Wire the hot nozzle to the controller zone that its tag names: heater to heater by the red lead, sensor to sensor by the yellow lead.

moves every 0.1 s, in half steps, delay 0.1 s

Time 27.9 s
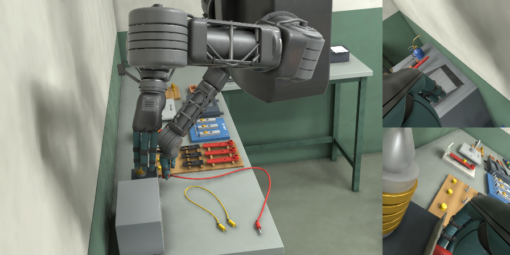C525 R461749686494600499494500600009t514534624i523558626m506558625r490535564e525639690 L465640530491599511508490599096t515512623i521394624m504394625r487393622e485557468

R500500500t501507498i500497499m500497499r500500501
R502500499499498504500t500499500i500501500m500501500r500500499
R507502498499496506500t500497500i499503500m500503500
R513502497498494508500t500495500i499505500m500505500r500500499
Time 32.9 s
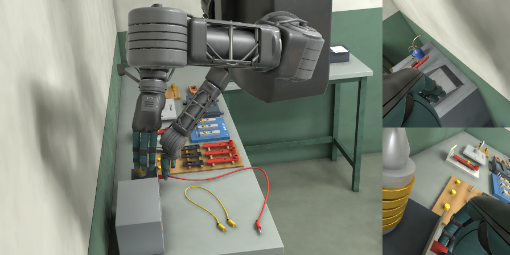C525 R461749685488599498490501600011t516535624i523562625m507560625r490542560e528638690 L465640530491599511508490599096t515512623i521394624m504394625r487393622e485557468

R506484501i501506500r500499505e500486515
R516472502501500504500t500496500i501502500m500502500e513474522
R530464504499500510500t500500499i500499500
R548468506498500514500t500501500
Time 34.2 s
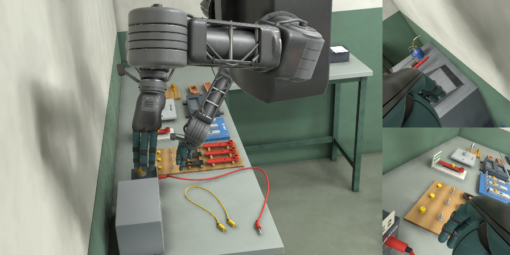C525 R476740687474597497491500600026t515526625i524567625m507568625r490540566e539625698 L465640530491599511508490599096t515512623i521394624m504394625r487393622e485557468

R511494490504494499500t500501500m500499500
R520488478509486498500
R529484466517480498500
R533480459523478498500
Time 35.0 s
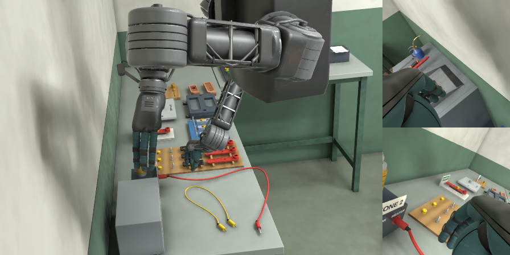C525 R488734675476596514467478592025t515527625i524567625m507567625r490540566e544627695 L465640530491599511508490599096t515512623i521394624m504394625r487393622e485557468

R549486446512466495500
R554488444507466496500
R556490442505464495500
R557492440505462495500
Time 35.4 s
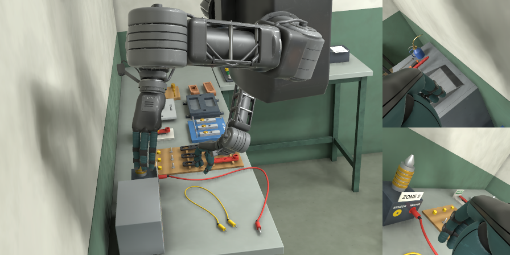C525 R497731665475595516447472580025t515527625i524567625m507567625r490540566e546627694 L465640530491599511508490599096t515512623i521394624m504394625r487393622e485557468

R557494440503462497500
R556498442503462497500
R556500444502464499500e505504495
R556502444500464500500
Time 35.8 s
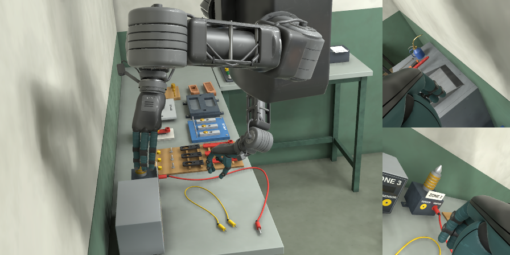C525 R509730652474596512426472561025t515527625i524567625m507567625r490540566e549627693 L465640530491599511508490599096t515512623i521394624m504394625r487393622e485557468

R554504444496462501500
R553508447492464500500
R545510452488466499500
R542510457483468496500
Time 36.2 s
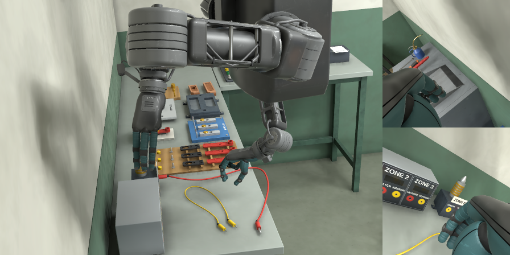C525 R522731638471596501411473538025t515527625i524567625m507567625r490540566e550628692 L465640530491599511508490599096t515512623i521394624m504394625r487393622e485557468

R536510466480470491500
R530510471479472486500
R526510472482474481500
R527512468485476478500
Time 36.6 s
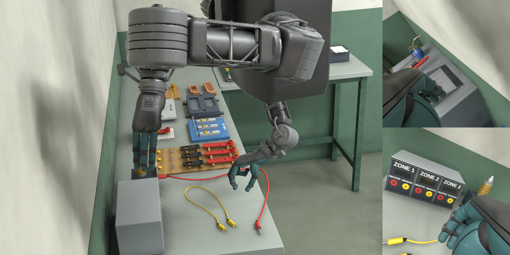C525 R530733630480596482403484520025t515527625i524567625m507567625r490540566e547627694 L465640530491599511508490599096t515512623i521394624m504394625r487393622e485557468

R530516462491472479500
R535518459494470482500
R530518464497474489500
R523516473499480496500
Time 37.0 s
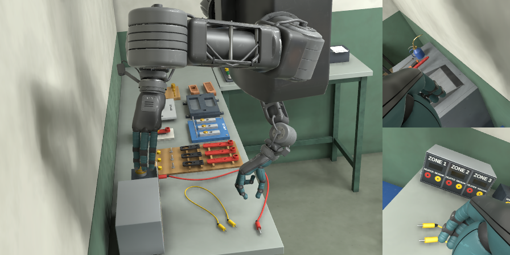C525 R536736623496597474400497503025t515527625i524567625m507567625r490540566e544627696 L465640530491599511508490599096t515512623i521394624m504394625r487393622e485557468

R514510485
R505502495500496500500
hold
hold
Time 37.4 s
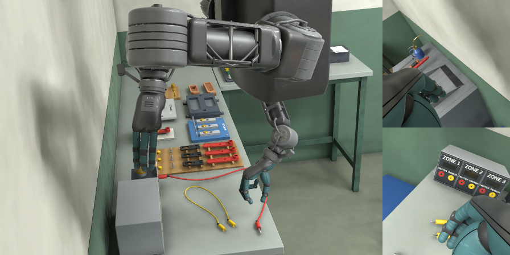C525 R540738619500597474400499494025t515527625i524567625m507567625r490540566e544628694 L465640530491599511508490599096t515512623i521394624m504394625r487393622e485557468

R499514487504500499500
R500530475511500499500
R501550463518500501500
R502564461525500500500
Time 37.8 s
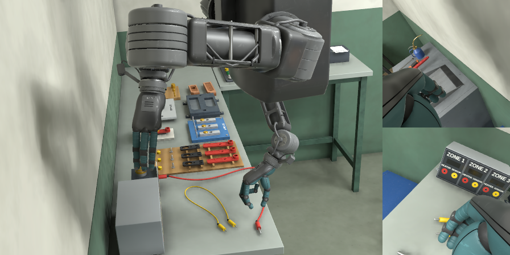C525 R540742616501598479400500494025t515527625i524567625m507567625r490540566e545631692 L465640530491599511508490599096t515512623i521394624m504394625r487393622e485557468

R500564469523500500500
R498556483518498501500
R499538498
R500522498
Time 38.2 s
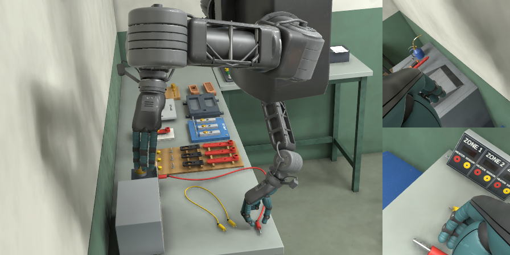C525 R540755611500600494400500493025t515527625i524567625m507567625r490540566e551641679 L465640530491599511508490599096t515512623i521394624m504394625r487393622e485557468

hold
R500502500
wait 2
Rt500506500i500496500m500495500
hold
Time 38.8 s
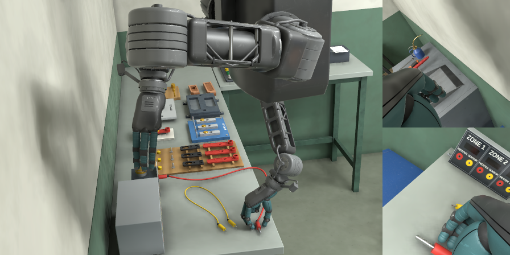C525 R540757611500600494400500492025t515527625i524567625m507567625r490540566e551642677 L465640530491599511508490599096t515512623i521394624m504394625r487393622e485557468

Ri500495500
Rt500506499i500495500m500495500
R500502500i500495500m500495500
Rt500505500i500495500m500495500
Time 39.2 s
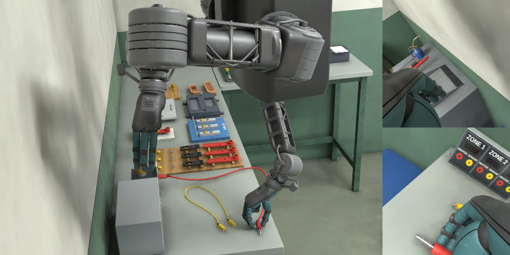C525 R540757611500600494400500492013t515533625i524561625m507560625r490540566e551642677 L465640530491599511508490599096t515512623i521394624m504394625r487393622e485557468

Rt500505498i499498499m499498499
Rt502515495i498494498m499495497r500500497
Rt503524490i498490496m499490495
Rt503525490i498488496m499489495r500500497
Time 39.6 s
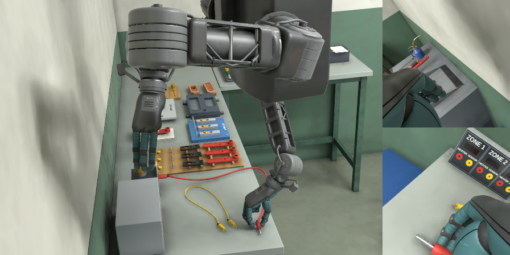C525 R540757611500600494400500492010t515535624i523560626m506560625r490540565e551642677 L465640530491599511508490599096t515512623i521394624m504394625r487393622e485557468

Ri498487495m499488495r500500497
Rr500500497
Rr500500497
Rr500500497
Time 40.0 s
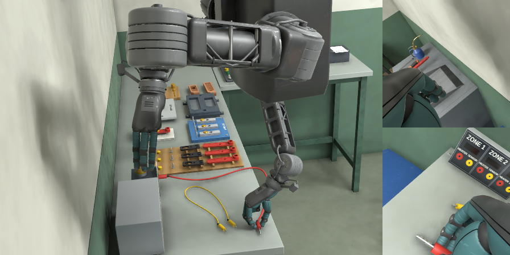C525 R540757611500600494400500492009t515535624i523560625m506559625r490540561e551642677 L465640530491599511508490599096t515512623i521394624m504394625r487393622e485557468

hold
Rr500498502
hold
hold
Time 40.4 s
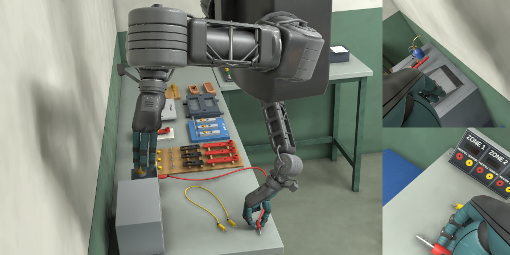C525 R540757611500600494400500492009t515535624i523560625m506559625r490539560e551642677 L465640530491599511508490599096t515512623i521394624m504394625r487393622e485557468

Rr500498502
Rr500498502
Rr500498502
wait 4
R500496500
R500490500e494498507
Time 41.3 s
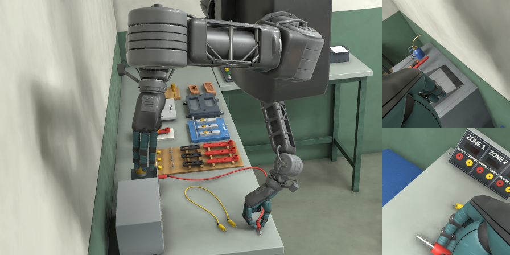C525 R540757611500600494400500492009t515535624i523560625m505559625r490536564e551642677 L465640530491599511508490599096t515512623i521394624m504394625r487393622e485557468

R500482500
R498474500
R500468500
R500468500
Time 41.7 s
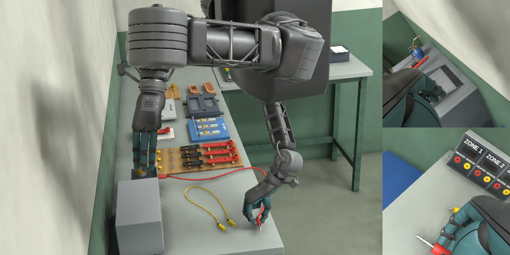C525 R540752611500600494400500492009t515535624i523560625m505559625r490536564e550641679 L465640530491599511508490599096t515512623i521394624m504394625r487393622e485557468

R500480500
hold
hold
R492496500498508500500
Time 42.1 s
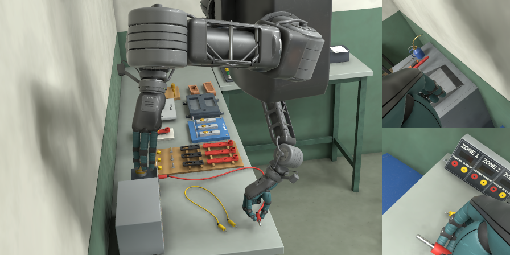C525 R540749611500600494400500493009t515535624i523559625m505559625r490536564e551638681 L465640530491599511508490599096t515512623i521394624m504394625r487393622e485557468

R485490500494514500500
R477484500487520503500
R475480502480526505500
R470480503478528507500
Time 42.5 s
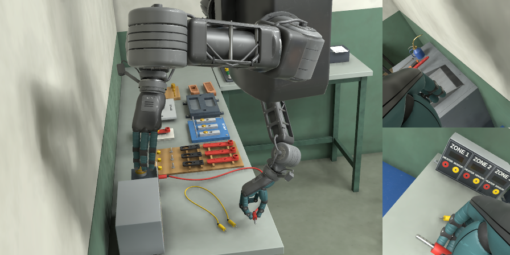C525 R536746611498599487400499504009t515535624i523559625m505559625r490536564e551638682 L465640530491599511508490599096t515512623i521394624m504394625r487393622e485557468

R470482505478528507500
R466484504482530506500
R463482501488534505500
R459482500495536503500
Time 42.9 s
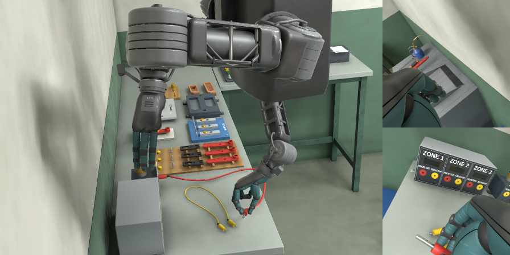C525 R530743611491596475403497523009t515535624i523559625m505559625r490536564e551636684 L465640530491599511508489599096t515512623i521394624m504394625r487393622e485557468

R457484499500536502500
R456486501500536500500
R454488501500538500500
R454490503500538500500e506514477
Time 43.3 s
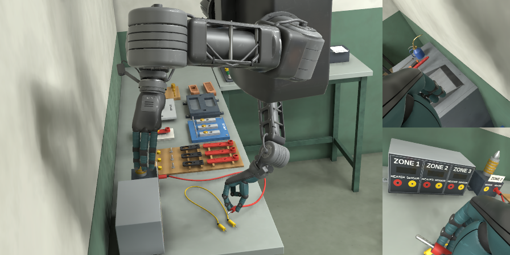C525 R519739611483596476414497551009t515535624i523559625m505559625r490536564e554637681 L465640530491599511508490599096t515512623i521394624m504394625r487393622e485557468

R452494500498536500500
R451496500498536500500
R452500502499538498500
R454502503497538497500
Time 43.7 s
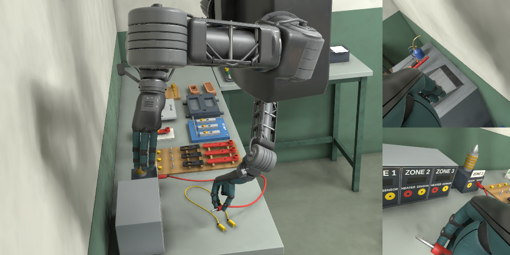C525 R509738612477595481431498573009t515535624i523559625m505559625r490536564e555640675 L465640530491599511508490599096t515512623i521394624m504394625r487393622e485557468

R452504502497536497500
R452508502497536497500
R452512502497536497500
R454514503501536494500
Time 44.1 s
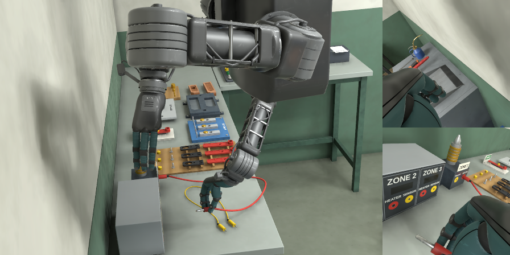C525 R500739612475596484450502587009t515535624i523559625m505559625r490536564e556645668 L465640530491599511508490599096t515512623i521394624m504394625r487393622e485557468

R456516503504536493500
R458520502504536493500e479532445
R464524503505534495500
R471520501505528497500
